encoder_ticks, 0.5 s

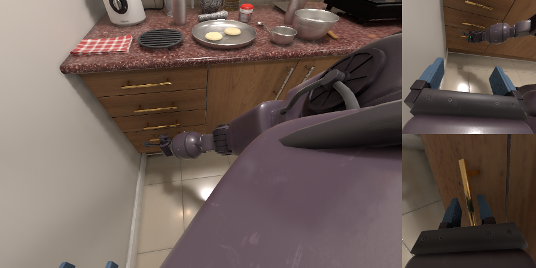R joints 66 28 -33 46 -36 -36 22, 815 -295 180, 75 -30 -59, 45 -43 78, 36. L joints 10 26 -3 135 -114 38 -50, 495 150 475, 58 -75 -31, -78 -62 4, 94. Torso joints 36. Camera 333 -58 912, 35 -46 -81, -79 -61 0
2801,2369,1670,2576,1641,1635,2301,36,2167,2345,2013,3588,756,2484,1484,94,36

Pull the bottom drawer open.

2820,2360,1670,2530,1633,1661,2317,0,2167,2345,2013,3588,757,2484,1484,94,36
